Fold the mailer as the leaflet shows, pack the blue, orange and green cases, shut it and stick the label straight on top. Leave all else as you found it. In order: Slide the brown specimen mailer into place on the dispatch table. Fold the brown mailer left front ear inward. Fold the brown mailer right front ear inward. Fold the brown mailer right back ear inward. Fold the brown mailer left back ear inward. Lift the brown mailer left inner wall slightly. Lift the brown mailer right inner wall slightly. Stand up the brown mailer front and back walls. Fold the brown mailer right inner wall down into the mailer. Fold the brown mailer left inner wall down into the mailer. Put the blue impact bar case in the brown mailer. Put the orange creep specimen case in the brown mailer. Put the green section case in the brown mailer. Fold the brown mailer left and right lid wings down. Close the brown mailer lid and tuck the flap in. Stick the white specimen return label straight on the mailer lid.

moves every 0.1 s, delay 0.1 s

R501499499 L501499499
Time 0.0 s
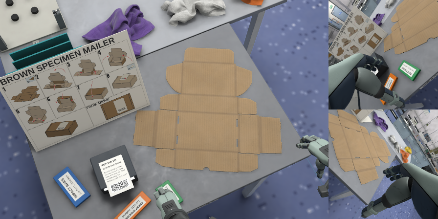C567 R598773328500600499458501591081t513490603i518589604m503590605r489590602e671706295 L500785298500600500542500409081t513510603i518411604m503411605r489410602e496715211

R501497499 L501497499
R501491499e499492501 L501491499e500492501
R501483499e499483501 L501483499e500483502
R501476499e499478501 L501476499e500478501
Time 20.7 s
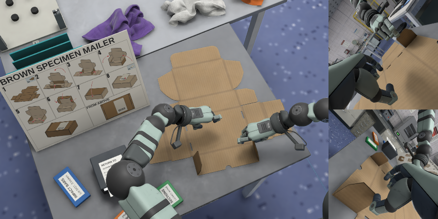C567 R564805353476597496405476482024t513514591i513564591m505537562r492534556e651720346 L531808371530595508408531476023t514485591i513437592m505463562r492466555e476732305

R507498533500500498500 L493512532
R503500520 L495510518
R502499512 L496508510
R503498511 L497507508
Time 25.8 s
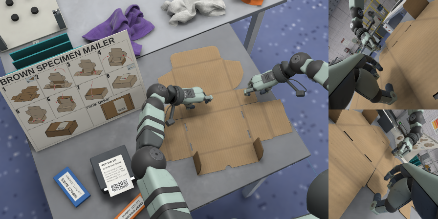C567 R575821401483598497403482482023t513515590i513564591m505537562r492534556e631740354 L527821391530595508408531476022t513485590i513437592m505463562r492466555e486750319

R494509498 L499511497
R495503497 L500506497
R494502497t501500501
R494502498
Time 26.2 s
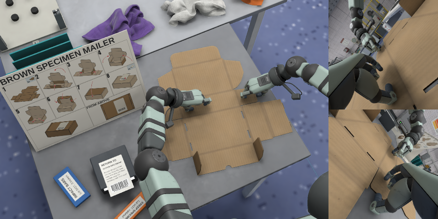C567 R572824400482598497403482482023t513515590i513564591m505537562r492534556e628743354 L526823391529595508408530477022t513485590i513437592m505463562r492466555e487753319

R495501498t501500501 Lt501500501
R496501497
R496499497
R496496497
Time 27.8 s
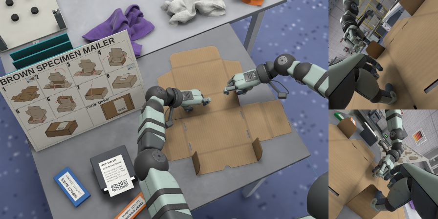C567 R552810396462592493409462483019t514519589i513564591m505537562r492534556e628741354 L526823391529595508408530476022t513485590i513437592m505463562r492466555e487753319

R485522495501500496500t500497501 L502504497
R490521497501500495500 L500495496500500499500
R492519498501500496500t500498501 L496487495499500501500
R495514497t499498501 L481487494499500502500
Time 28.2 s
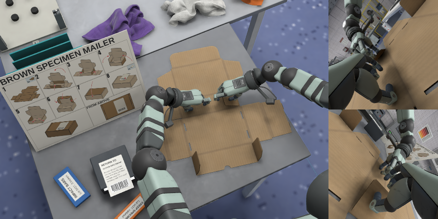C567 R546819395468595494407467482021t514517590i513564591m505537562r492534556e620745354 L525822390528596507407529476023t513486591i513437592m505463562r492466555e486752319

R499509497t499498501 L467493490499500504500
R500504498 L459498488499500505500t500499499
R500504498500500499500t500497501 L458500489499500505500
L458501490499500505500
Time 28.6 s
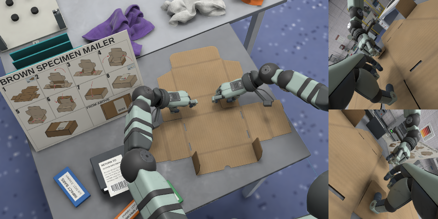C567 R546821395469595495407469482022t513516590i513564591m505537562r492534556e618747354 L509820386521598506406522476022t513485591i513437592m505463562r492466555e478746316

Rt500497502 L461501490499500505500
L476500493
hold
hold
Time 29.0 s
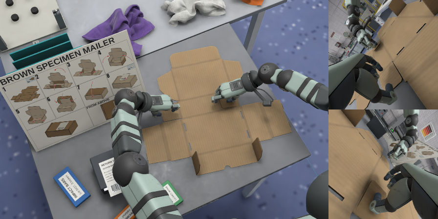C567 R545821395470595495406469482022t513516590i513564591m505537562r492534556e618747354 L498820384517598505405518476022t513485590i513437592m505463562r492466555e475745314

Rt500497502
hold
hold
L499508500
L498516501
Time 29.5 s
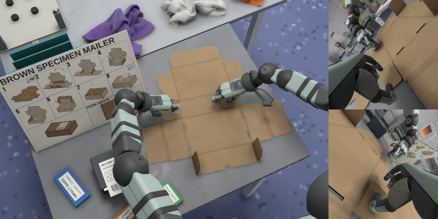C567 R545821395470595495406469482022t513515590i513564591m505537562r492534556e618747354 L498821384517598505405518476022t513485590i513437592m505463562r492466555e476747314

Rt501496502 L501516500
L504509500
L506504500
Rt501496502 L508504500t500501501
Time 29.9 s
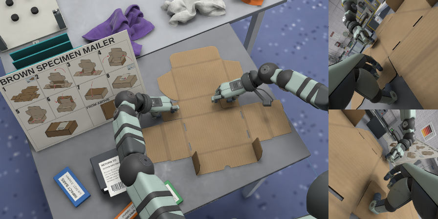C567 R545821395470595495406469482023t514515590i513564591m505537562r492534556e617747354 L497825385517598505405518475022t513484589i513437592m505463562r492466555e479751315

L508503499499501500500
L507503498t500501502
Rt502497502 L506502499
L506501499
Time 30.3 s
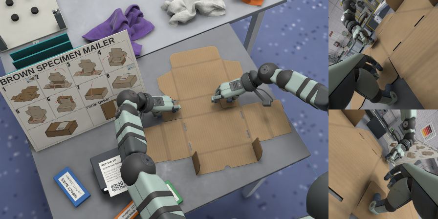C567 R545821395470595495406469482023t514514590i513564591m505537562r492534556e617747354 L499825385516599505404517476023t513486590i513437592m505463562r492466555e479751315

L506498498
L506493498500500499500
L507486499501500497500t500498500
Rt501498502 L509479500501500495500t500497499
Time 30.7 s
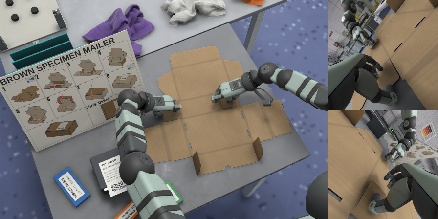C567 R545821395470595495406470482024t515514590i513564591m505537562r492534556e618747354 L499824385516599504404517476024t513487592i513437592m505463562r492466555e479749315

L514477501501501494500t500496498
Rt501499502 L519476502502501493500
L523479503503501491500t501494498
Rt502500502 L525484504503500490500t501494498
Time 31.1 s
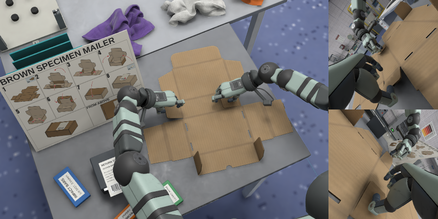C567 R546821395470595495406470482025t515513591i513564591m505537562r492534556e618747354 L504814386525596507407526476025t513488591i513437592m505463562r492466555e475744314

Rt502501502 L528491504502500490500
L530498504501501492500t501496499
L530507505
L527515504499500499500t501502501
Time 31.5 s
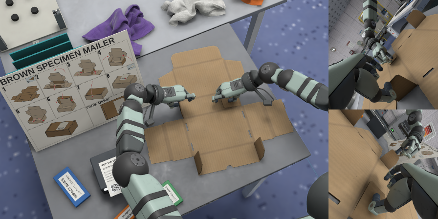C567 R546821395470595495406470482024t515513591i513564591m505537562r492534556e618747354 L514809388536593510410537477018t513481589i513437592m505463562r492466555e476745314

Rt502501501 L521520503499500502500
L515522502499500504500t500502502
Rt501501501 L510522501499500504500t500502502
L507518501499500504500t499503501
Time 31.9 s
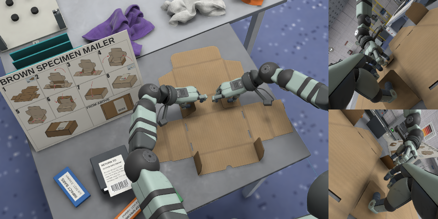C567 R546821395470595495406470482022t515516590i513564591m505537562r492534556e618747354 L523817390534594508409535477020t514482589i513437592m505463562r492466555e483750318

L505512500
R500501497 L502504499500499502500t499503500
R500484497t501498502 L495485497499499504500
R503464496t499499501i500498500 L489467493499500506500
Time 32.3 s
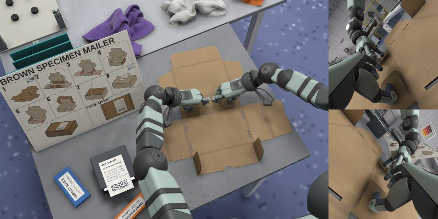C567 R546821395470595495406470482021t515516590i513564591m505537562r492534556e618747354 L525822391530595507408531477022t514485590i513437592m505463562r492466555e486752319

R512454490504502499500t498504499i500495500e527456501 L483455487500500505500
R517458481508503497500t498506499e533452496 L477457479500500502500t500499500e470462484
R496470478509503496500i500495500 L469471472500500498500e466479477
R467484481509502495500i501496501 L462489468501501495500
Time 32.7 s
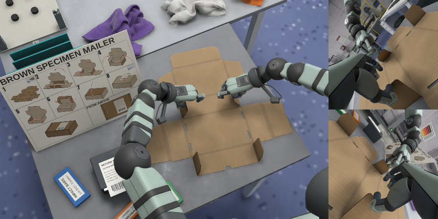C567 R550804390472596503405473483016t514519591i514560591m505537562r492534556e629726353 L516805385524597507406525476023t513486591i513437592m505463562r492466555e471732312

R450496487509502495500i500497500 L455502469501501494500
R446502491509503495500t500501500 L454509472501500494500
R448505495509503495500 L457516475501500494500
R449507497509503496500t500502499i501495499r500500499 L459521478502500494500
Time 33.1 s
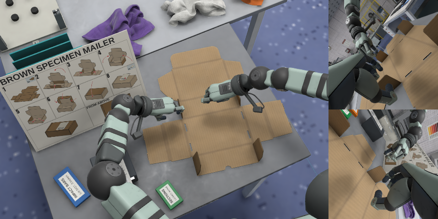C567 R532802386479597514403482484013t514521591i514556592m505537562r492534556e617722353 L500806374531595508408532476022t513485590i513437592m505463562r492466555e461733303

R449509498509503496500t501500500i500499500r500499500 L459524479502500494500
R452508498509503496500t500501500i500499500r500500499 L461523482501500495500
R471505498506502498500i499502500r500500501 L476514489
R491501499i500501500 L493505495
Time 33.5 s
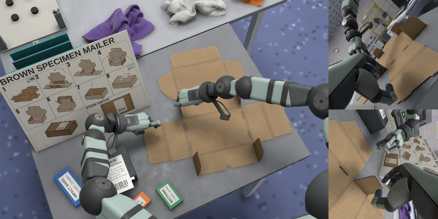C567 R510806386487595527401491486011t514522590i515554591m505537562r492533555e595725350 L482815366539592510411540477022t513485590i513437592m505463562r492466555e457745297

hold
hold
Rr500500499
hold
